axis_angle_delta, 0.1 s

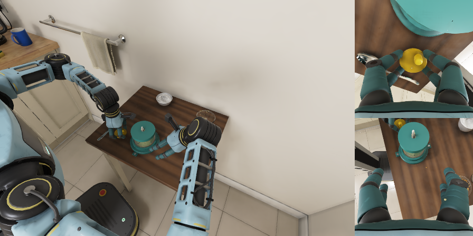R 429 -245 162, 0 59 -81, 100 1 1, 112, tips 19 -66 131, 19 66 131, -19 66 131, -19 -66 131. L 366 14 38, 0 0 -100, -70 -71 0, 35, tips 20 24 130, 19 -28 131, -19 -27 131, -19 25 131. Base. Camera 190 -484 679, 51 42 -75, 67 -74 3

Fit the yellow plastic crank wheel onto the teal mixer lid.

right position: 0.0 0.0 0.0; thumb: 0.0 -0.1 0.0; index: 0.0 0.0 0.0; middle: 0.0 0.0 0.0
left position: 0.3 -0.8 3.8; rotation: 0.73 0.60 -0.33 0.1; gripper: 2.1; thumb: -0.1 -3.5 -1.9; index: 0.0 5.2 -3.6; middle: 0.0 5.2 -3.6; ring: 0.0 -4.9 -3.4
base: 0.0 0.0 0.0
